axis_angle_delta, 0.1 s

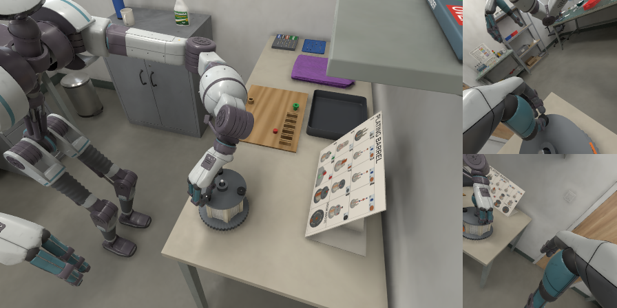R 515 -496 340, 0 0 -100, 100 0 0, 119, tips 21 -14 152, 30 130 154, 6 130 155. L 703 -159 161, 0 0 -100, 39 92 0, 9, tips 21 -47 150, 33 -76 153, 9 -78 153. Base. Camera 915 -585 844, -20 65 -73, 96 27 -2

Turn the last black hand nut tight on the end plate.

right position: 0.1 0.0 0.0; index: 0.0 0.0 0.0; middle: 0.0 0.0 0.0
left position: 0.0 0.1 0.5; rotation: 0.03 -0.03 1.00 12.1; gripper: 3.7; thumb: 0.0 2.0 0.3; index: 0.1 -0.9 0.2; middle: 0.0 -0.7 0.1
base: 0.0 0.0 0.0
